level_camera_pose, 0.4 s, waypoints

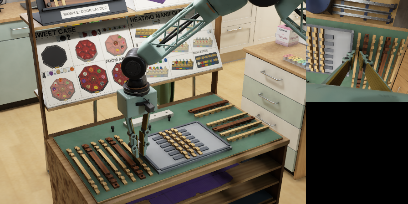R -55 878 1349, 2 100 0, -87 2 -49, 17. Base. Camera 950, 0 45 89, 100 0 0
R486720587502600500413502451017 B500500500

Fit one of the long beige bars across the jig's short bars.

R486728587500600500413500451017
